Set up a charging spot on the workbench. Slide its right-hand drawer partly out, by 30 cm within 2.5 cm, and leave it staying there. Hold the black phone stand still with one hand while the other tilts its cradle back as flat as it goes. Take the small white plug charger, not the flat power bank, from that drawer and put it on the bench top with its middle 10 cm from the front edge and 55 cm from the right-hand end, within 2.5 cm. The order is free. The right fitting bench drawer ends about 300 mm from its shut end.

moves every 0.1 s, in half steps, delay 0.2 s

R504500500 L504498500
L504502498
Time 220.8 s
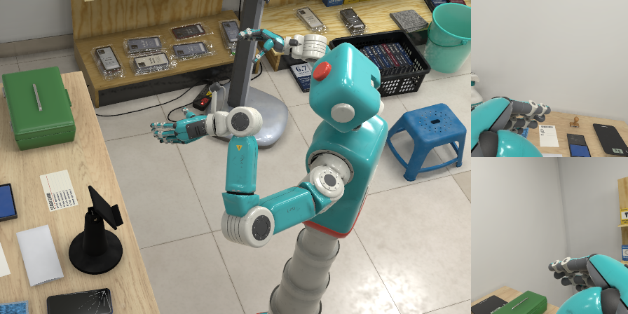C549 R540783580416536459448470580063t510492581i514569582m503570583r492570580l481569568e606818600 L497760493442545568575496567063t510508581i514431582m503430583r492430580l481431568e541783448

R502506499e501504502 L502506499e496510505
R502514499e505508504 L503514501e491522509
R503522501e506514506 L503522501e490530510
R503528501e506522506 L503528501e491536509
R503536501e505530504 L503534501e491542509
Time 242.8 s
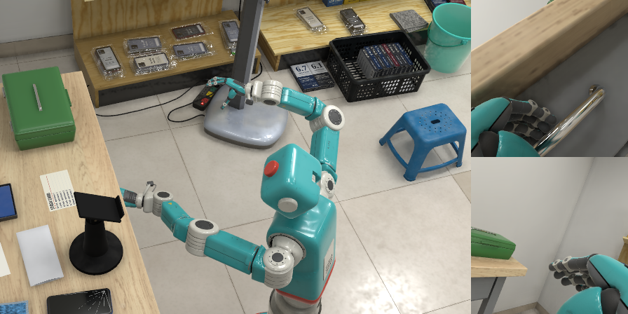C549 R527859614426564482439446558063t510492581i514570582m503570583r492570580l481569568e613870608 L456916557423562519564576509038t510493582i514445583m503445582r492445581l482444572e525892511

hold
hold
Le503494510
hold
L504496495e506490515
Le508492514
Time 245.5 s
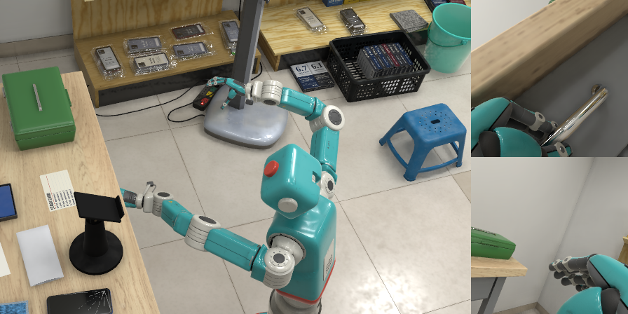C549 R527859614426564482439446558063t510492581i514570582m503570583r492570580l481569568e613871608 L456916557423562518564576510002t510475583i514461584m503466583r492468581l482466573e525888512

Lt507464469i497527483m501509495l503505498
Lt506467472i498524485
L512496498502500499500t506468473m500505497l501504498
R503498496 L522494502502500495500t506469474
L538494507503500489500i497524485m500502499e493488492
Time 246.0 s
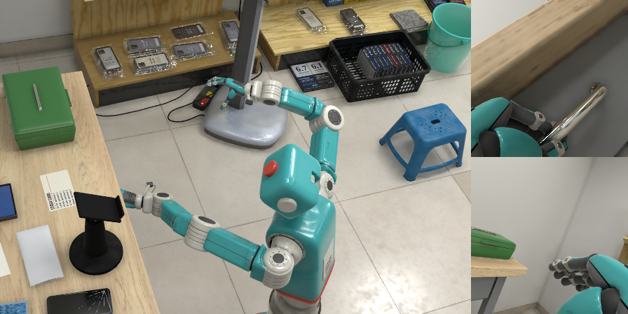C549 R527859614426564482439446558063t510492581i514570582m503570583r492570580l481569568e613871608 L456917557424562518564576509000t511471581i514465583m503472578r492472580l482467573e525889512

L555494513508498485500e492492486
L576494522509498479500t506469473l500504499e493498488
L590494528508498473500e497498495
L591494530509498470500
L590494528510496467500
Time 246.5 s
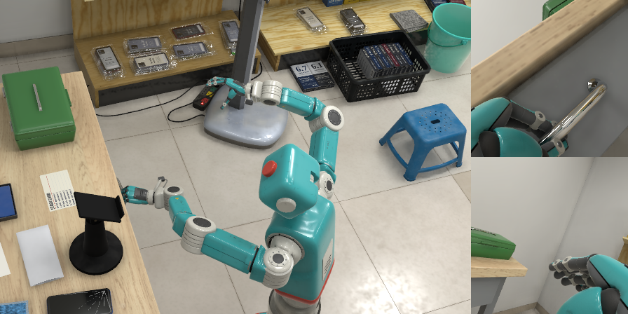C549 R528859614426564482439446558063t510492581i514570582m503570583r492570580l481569568e614871608 L467917561433571520574566513000t511471581i514465583m504472579r492472580l483467573e523885509

L590494528510496467500i497523486
L591492530511498469500
L593492529510498472500
L593492529509498475500e517494532
L593492529507498476500e520498532
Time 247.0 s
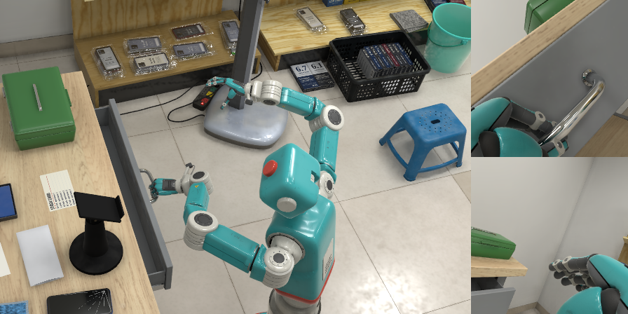C549 R527859614426564482439446558063t510492581i514570582m503570583r492570580l481569568e613871608 L490917570454585525589542518000t511471581i514466583m504472579r492472580l483466573e524884511

L593492529506498478500e523506533
L590492528506498481500
L590492528507498483500
L582492526507498487500
L572492520506498490500i497522487l498504499
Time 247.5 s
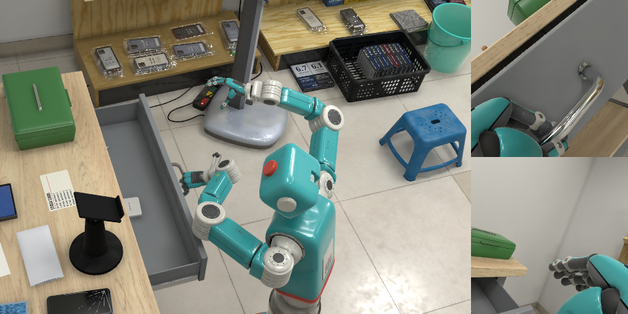C549 R527859614426564482439446558063t510492581i514570582m503570583r492570580l481569568e613871608 L513917578471592528595524520000t511471581i514466583m504472579r492472580l483466573e529884519

L555492513502498492500
L539492509503498494500
L522492502
hold
L504492495502498499500
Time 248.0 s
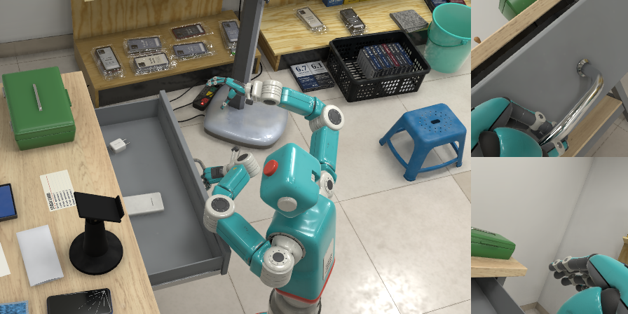C549 R527859614426564482439446558063t510492581i514570582m503570583r492570580l481569568e613871608 L528917583478593530597516520000t511471581i514466583m504472579r492472580l483466573e536885526

R503498496
hold
Rt500507501i500493501m500495500r500495500l500496502 Lt504475483i498516492m500501499l500502499
L504490495t501492496i499505498l499501500
Rm500495500r500495500 Lt500501500i500499500m500499500r500499500l500499500
Rt500507501i500497501m500498500r500497500l500498501 L504492495t500503500i500497500m501497501r499496500l500497500
Rt501521499i500490500m500494500 Lt500504500i500494500m502494501r500494500l500495499
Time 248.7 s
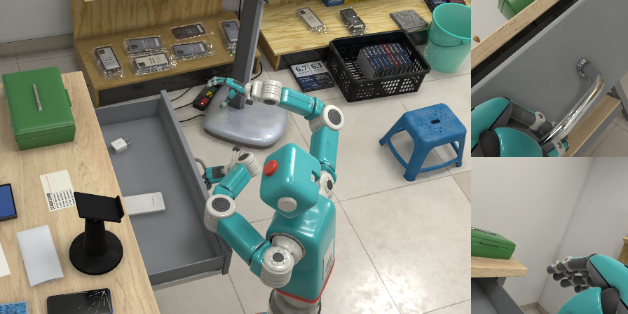C549 R527859614426564482439446558058t510497582i514564583m503566583r492566580l481566569e613871608 L528917584478593530597516521000t511472581i514465583m504472578r492472580l483465573e536885527

Rt500499500i500500499m500498500 Lt499520500i501481498m503478502r498477501l500477497
Ri500503499 Lt498528501i501470497m501464501r500469501l500470495
Lt499523501i500477499m497465500r500474500l500479497
Rm500501500 Li499490500m498483500r501488500l500490497
Li498499501m498492500r501494499l500499500
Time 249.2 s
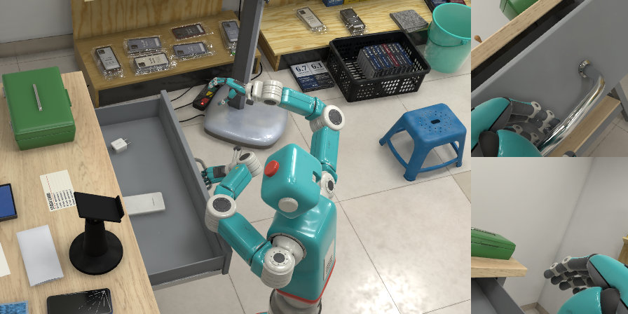C549 R528859614426564482439446558047t510504583i514561583m503562583r492563580l481564570e613870608 L529916583478593530596516521031t511489582i516446583m507451582r490451581l482444572e536885527

Lm497496500
L497498495i499501500
R500500496502500499500 L500498496i500501500l500501500
R496506493504498495500 Lm496496499
R491514491509496491500 L503494496m496496499
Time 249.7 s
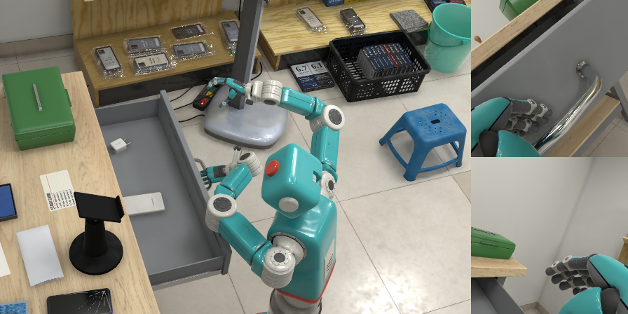C549 R527859614426564482439446558054t510499583i514563583m503563583r492563580l481564570e613870608 L529916584478593530596516521056t510502582i514436583m505436583r492436580l482435569e536885527

R485526490516492484500 L506486494
R479536486523490479500 L510476490
R474540485525488475500 L517460489e501472502
R471542484527486474500e466480496 L520446487498502501500m501500500e504450500
R473544483527486474500e463478495 L516434484495508503500m502503501e503436494
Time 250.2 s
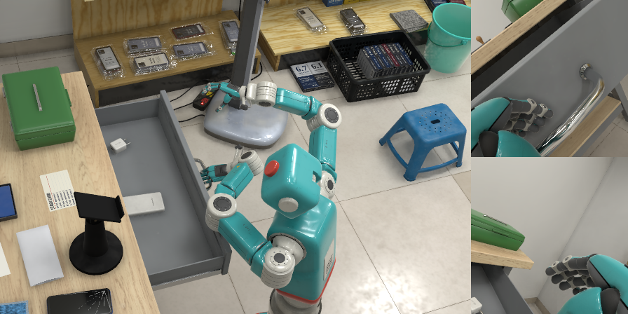C549 R524865612434574486430447549054t510499583i514563583m503563583r492563580l481564570e610869608 L530914583478593530596516521057t510502582i514436583m500434582r492436580l482436569e536884527

R473544483527488474500e461482496 L509426479491514505500e502430483
R473546483529488473500 L496428472485520506500e495426471
R471546484529486473500 L484434466480524509500m501501500e493430463
R472546481527486474500 L474448460476528511500e485450456
R472544481527486474500 L468464458476528511500
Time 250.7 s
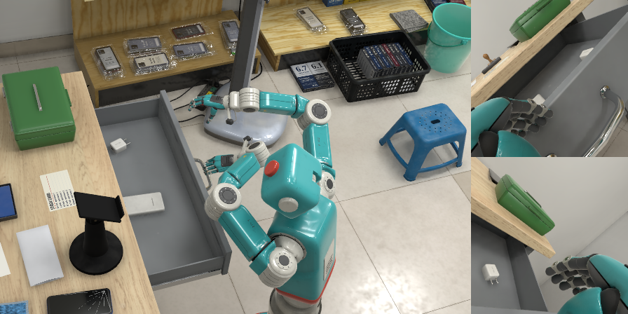C549 R517877609455589500414457528054t510499583i514563583m503563583r492563580l481564570e601864606 L532897579478594526597520511056t510502582i514436583m502436583r492436580l482436569e536867524

R473546483529488473500 L464482458475528509500
R474548485527488474500 L461492457476530511500
R476548486524488478500 L459494454478530510500
R481552485519490481500 L461494453478528510500
R491556491512494489500 L462494455476528511500
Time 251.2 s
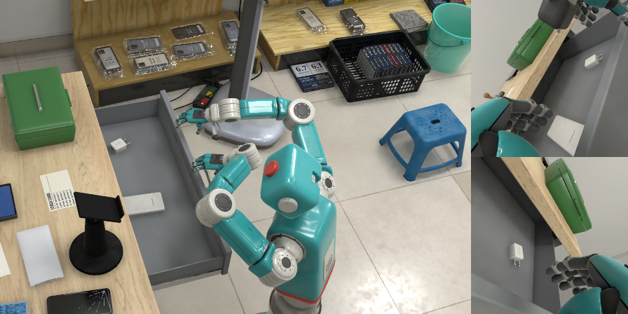C549 R509890606477595519403475508054t510499583i514563583m503563583r492563580l481564570e588862603 L523889568474596512594528480056t510502582i514436583m503436583r492436580l482436569e530859511

R503556496506498494500 L462494455476530511500
R517546502 L462494455476530511500
R531530506 L460494456476528511500
R543514513 L460496456476528511500
R552506517 L462496455478528510500
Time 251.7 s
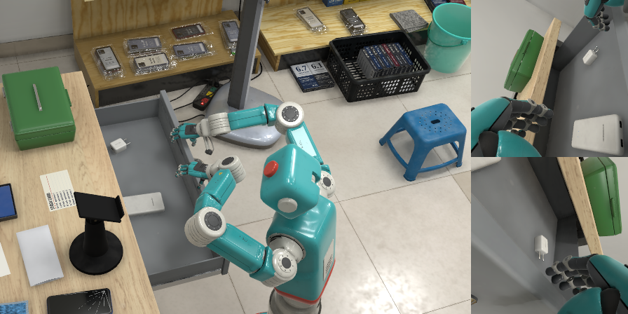C549 R508904605485595527401485501054t510499582i514563583m503563583r492563580l481564570e584866603 L512888556466594499582529450056t510502582i514436583m503436583r492436580l482436569e525859496

R560504522r499494501l500494503 L464494456478528510500
R562502521r499492501l500492504 L464494458476528511500
R553502519m499496500r499491501l500491504 L465496460476528511500
R545504516r499491501l501491504 L469496464480526509500
R536504512m500497500r499491501l501491504 L476496472485518506500
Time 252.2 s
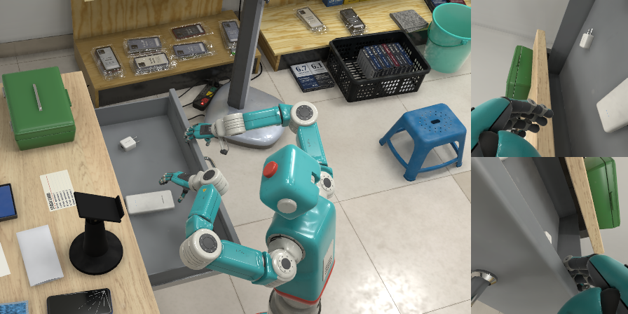C549 R520906609485595528401484500055t510499582i514563583m503565583r492569579l481569567e596868607 L501887545456589490563523426056t510502582i514436583m503436583r492436580l482436569e523861481

R528504510m500497500r499490501l501490504 L483498482490512503500
R520502507l502489504 L493498492495506503500
R512498505r500490501l502489504
R503488501r500490501
R494474497l502490504
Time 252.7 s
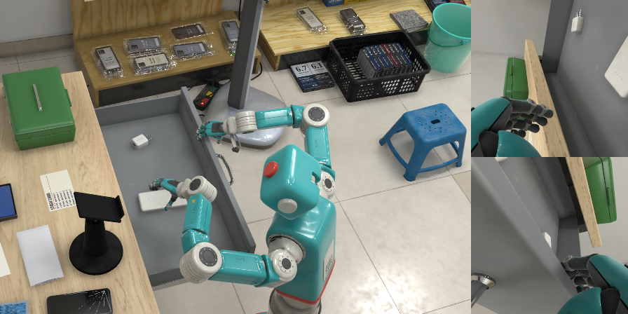C549 R527906612484595528401484500054t510499582i514563583m502562583r491566580l480567569e604871608 L495886538450586487550516415056t510502582i514436583m503436583r492436580l482436569e523863474

R487454493497504499500m500501500r500492500
R479442491497508499500m500502500l501501500
R465454485493514499500r499500500l500506498
R451474481487522498500r500506500
R438500482483530498500r500507500l499504498
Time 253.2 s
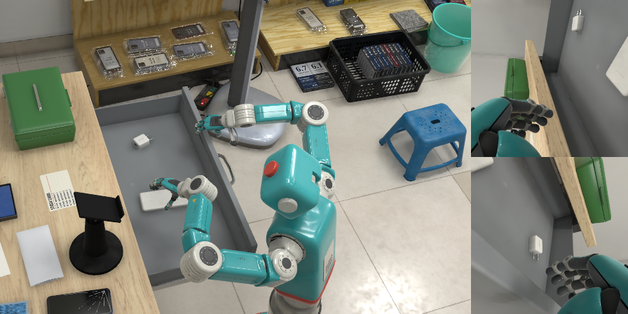C549 R524897611486595527401485503054t510499582i514563583m502562583r492556580l482557573e601867607 L495886539450585486550516415056t510502582i514436583m503436583r492436580l482436569e523863474

R432522487481532499500
R428548498482530501500
R428564510482528501500
R429572516483528502500
R434570517485524501500
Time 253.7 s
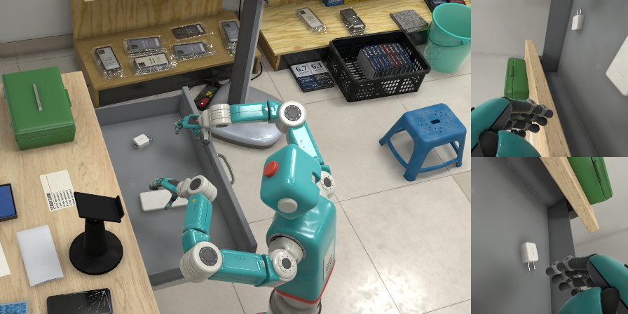C549 R508900608493599515405489530054t510499582i514563583m502563583r492563581l482561571e582864601 L495886538450585486550516415056t510502582i514436583m503436583r492436580l482436569e523863474

R451554515489518501500
R471536509492512502500
R490518503
hold
hold
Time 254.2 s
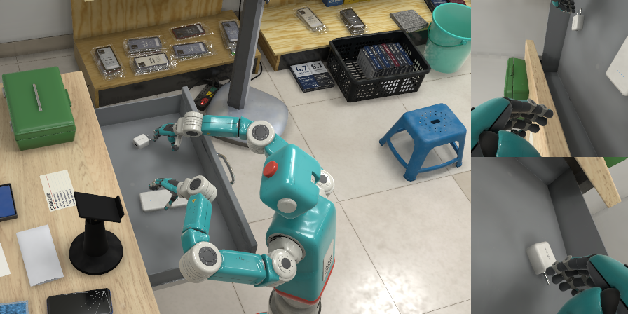C549 R492915612495600503413494548054t510499582i514563583m502563583r492563580l482562571e563877591 L495886538450585486550516415056t510502582i514436583m503436583r492436580l482436569e523863474

hold
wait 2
L501500502
L502502504
hold
hold
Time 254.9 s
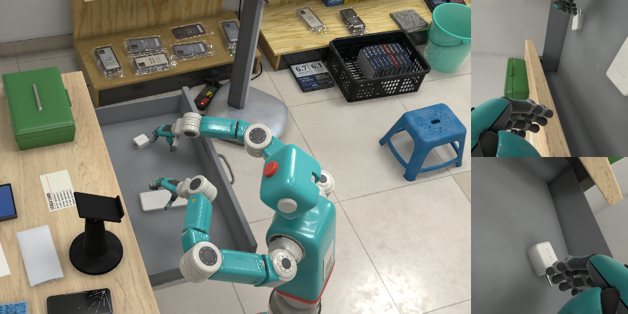C549 R492916613494600503413493549054t510499582i514563583m502563583r492563580l482562571e562878590 L495886539450585486550516415056t510502582i514436583m503436583r492436580l482436569e523863474

L502498499
hold
Rt501501500
Rt515509501i501507498m500504500r500502500
Rt533526494i502519493m500516499r500508499l499503499
Rt537543482i503524487m500527494r499517496l497508496
Rt520553471i503522485m501529488r497526488l493516489
Rt497547471i502514488l493514489
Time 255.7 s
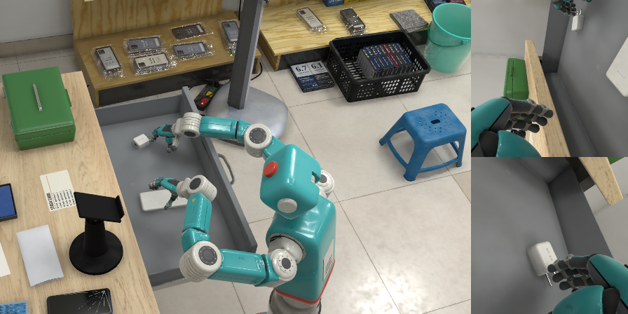C549 R492916613494600503413493549053t526507583i515571581m502568583r492565580l482563571e562878590 L495887539450585486550516415056t510502582i514436583m503436583r492436580l482436569e523863475

Ri501508493l495510491
Rt488514491m500505495r499506494
Rt493504498i500501499m500504496r500505495
R505500497i500500499r500504496l500500499
R503504496499500503500
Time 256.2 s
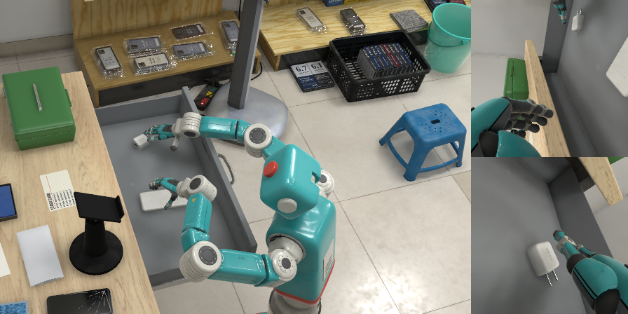C549 R492916613494600503413493549020t540567549i518595564m503598571r489592568l474579559e562878590 L495887539450585486550516415056t510502582i514436583m503436583r492436580l482436569e523863475

R497512495501500506500t499500500m500501499l500501498
R489520497501498511500t500500501
R485526497500498512500t499501500
R485526494499498510500i500500501
R492524493500498509500t500500499
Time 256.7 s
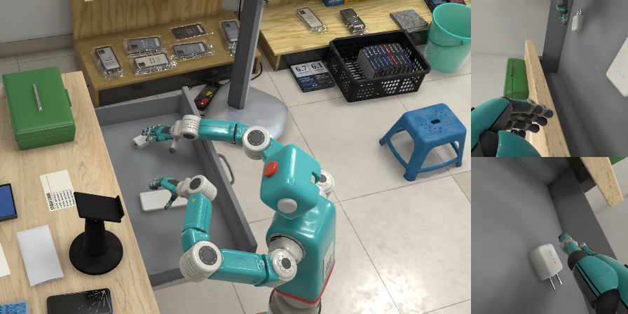C549 R489919613490599503413490548020t536568549i518595563m503601567r489596564l474580557e561880588 L495886539450585486550516415056t510502582i514436583m503436583r492436580l482436569e523863475

R502520495t501500500e485526472
R507514496e490518478
R509508495i500500499
R511504494i500501499
Ri500500499
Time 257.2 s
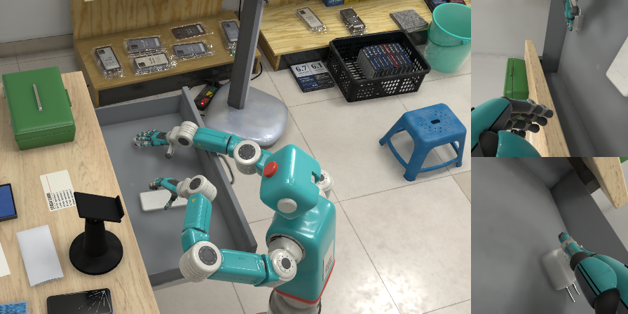C549 R486925612484599503413485547020t537568549i518595564m503601567r489596564l474581556e556888581 L495887539450585486550516415056t510502582i514436583m503436583r492436580l482436569e523863475

hold
hold
hold
hold
Ri500500501
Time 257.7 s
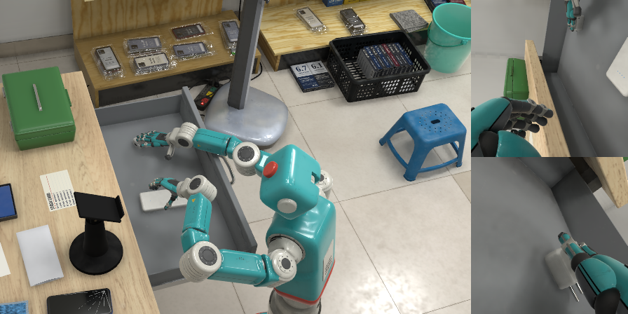C549 R486926612484599503413485547019t537568549i518595563m503601567r489596564l474581556e556888580 L495887539450585486550516415056t510502582i514436583m503436583r492436580l482436569e523863475

hold
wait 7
Re506510506
R512500493498500501500e505514509
R514502492497500499500e508512514
R517500502497504499500e510514515
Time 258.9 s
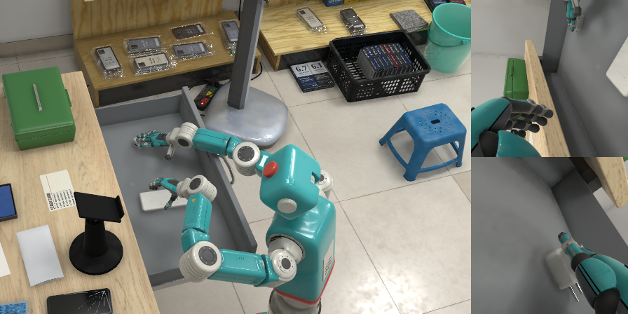C549 R486926612484599503413485547019t537569549i517595564m503601567r489596564l474581556e556888580 L495887539450585486550516415056t510502582i514436583m503436583r492436580l482436569e523863475

R517502507497504499500m500499502
R508502498500500500500
hold
hold
hold
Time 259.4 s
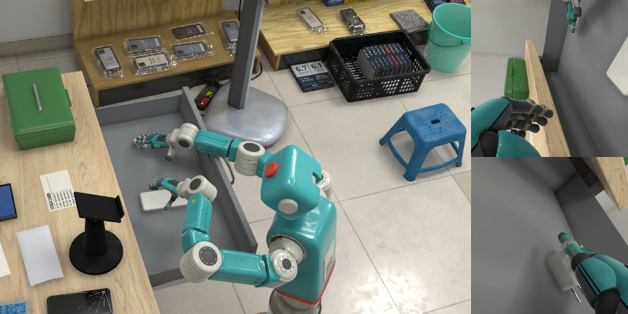C549 R486925610484599501412485546020t537568549i517595564m503602567r489596564l474581556e557889582 L495887538450586487550516415056t510502582i514436583m503436583r492436580l482436569e523863475

hold
R506496499500500500500
R504490500
R505484502
R507478496
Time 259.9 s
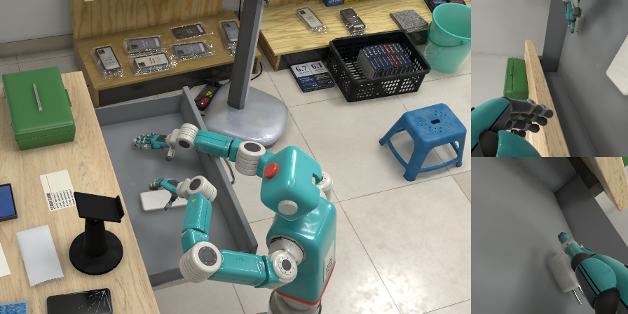C549 R486925609484599501412485546020t537568549i517595564m503601568r489596564l474581556e558890583 L495887539450586486550516415056t510502582i514436583m503436583r492436580l482436569e523863475

hold
hold
hold
hold
R509494495
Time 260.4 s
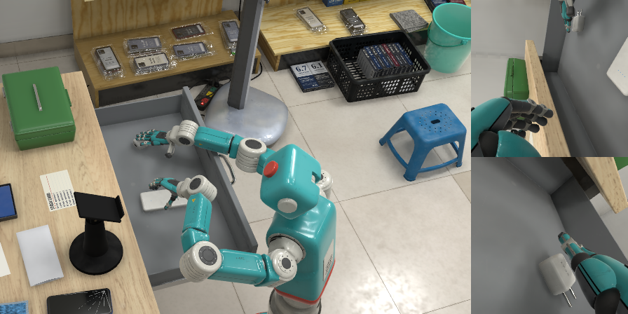C549 R485922610484599501412485546020t537568549i517595564m503601568r489596564l474581556e558888584 L495886539450585486550516415056t510502582i514436583m503436583r492436580l482436569e523863475

R511488494498502501500
R517480493496506502500
R522476490490510503500
R526476488486516503500
R525478487482518505500
R521482489484516504500
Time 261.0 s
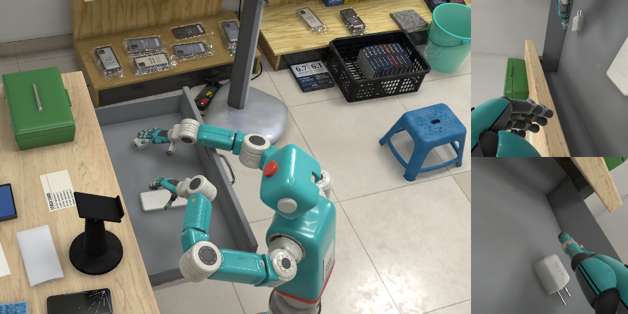C549 R487919609483599499414486550020t537568549i517595564m503601568r489596564l474581556e562888589 L495886539450585486550516415056t510502582i514436583m503436583r492436580l482436569e523863474

R516488491489512501500
R511494494494506501500
hold
hold
hold
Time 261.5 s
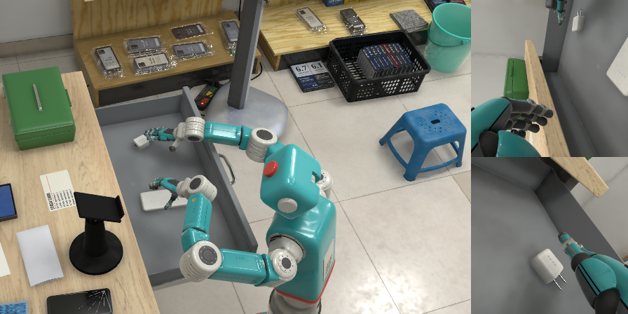C549 R491915607480597490421490561020t537568549i517595564m503601568r489596564l474581556e566887594 L495886539450585486550516415056t510502582i514436583m503436583r492436580l482436569e523863475

hold
hold
R507500496
hold
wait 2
Rm500496503r500496504
